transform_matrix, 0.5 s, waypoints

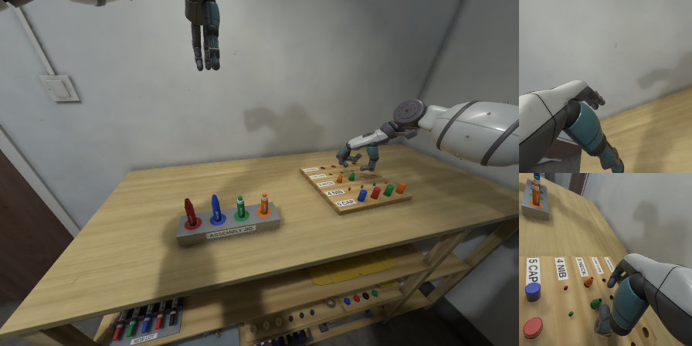R 659 -645 911, -1 1 -100, 81 58 0, 25, tips 24 27 133, 25 90 135, 9 54 93. L 819 -144 1276, 0 0 -100, -100 0 0, 119, tips 22 14 152, 30 -130 154, 6 -130 154. Base. Camera 257 -38 1262, 78 -35 -52, -41 -91 0
right matrix: -0.581 0.814 -0.010 0.659 0.814 0.581 0.012 -0.645 0.015 -0.001 -1.000 0.911; gripper: 0.025; thumb: 0.024 0.027 0.133; index: 0.025 0.090 0.135; middle: 0.009 0.054 0.093
left matrix: 0.000 -1.000 0.001 0.819 -1.000 0.000 0.000 -0.144 0.000 -0.001 -1.000 1.276; gripper: 0.119; thumb: 0.022 0.014 0.152; index: 0.030 -0.130 0.154; middle: 0.006 -0.130 0.154
base: 0.000 0.000 0.000

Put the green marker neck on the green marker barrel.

right matrix: -0.580 0.815 -0.010 0.660 0.815 0.580 0.003 -0.650 0.008 -0.007 -1.000 0.897; index: 0.024 0.090 0.135
left matrix: 0.000 -1.000 0.000 0.819 -1.000 0.000 0.000 -0.144 0.000 0.000 -1.000 1.276
